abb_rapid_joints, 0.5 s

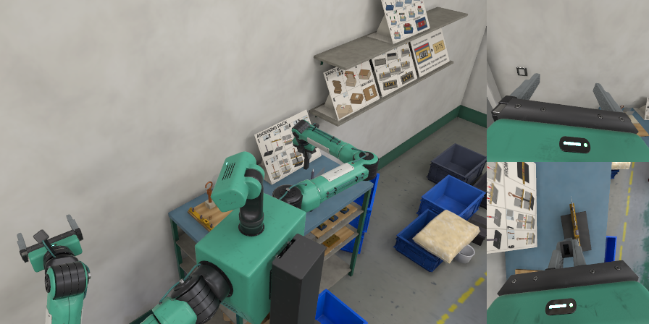R joints 90 112 -91 99 68 -84 -100, 289 -816 285, -1 -38 -92, -100 3 -1, 18. L joints 46 69 34 125 -89 86 19, 385 438 744, 94 -34 -7, -34 -94 -1, 110. Torso joints 727. Base. Camera -490 754 1519, 48 -64 -59, -81 -59 -1
T_ROB_R: MoveAbsJ [89.8,112.5,-91.2,98.6,67.8,-83.8,-100.4], vmax, fine, tool0;
T_ROB_R: g_MoveTo 17.6;
T_ROB_L: MoveAbsJ [46.1,69.2,34.2,124.7,-88.9,85.9,19.2], vmax, fine, tool0;
T_ROB_L: g_MoveTo 110.0;
Set_torso [726.9];
Set_base [0.0,0.0,0.0];

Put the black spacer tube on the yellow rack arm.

T_ROB_R: MoveAbsJ [89.6,112.7,-90.8,97.8,67.9,-83.8,-101.9], vmax, fine, tool0;
T_ROB_R: g_MoveTo 0.5;
